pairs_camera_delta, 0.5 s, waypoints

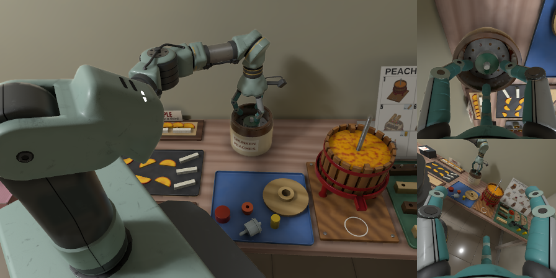R 330 193 331, -10 -41 91, 100 -4 9, 142, tips 0 -82 147, 71 41 147, -71 41 147. L 145 -92 1058, 7 71 70, 39 62 -68, 56, tips 0 36 147, 31 -18 147, -31 -18 146. Base. Camera 1606, -7 -72 -70

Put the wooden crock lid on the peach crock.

R: position x=+0 y=+0 z=+0 rotation rx=+0.0 ry=+0.1 rz=-0.1 | L: position x=+51 y=+89 z=-147 rotation rx=+0.6 ry=+5.3 rz=+5.5 grip=-1 thumb thumb_x=+0 thumb_y=+0 thumb_z=+0 index index_x=+0 index_y=+0 index_z=+0 middle middle_x=-1 middle_y=+0 middle_z=+0 | base forward=+0 left=+0 turn_left=+0.0
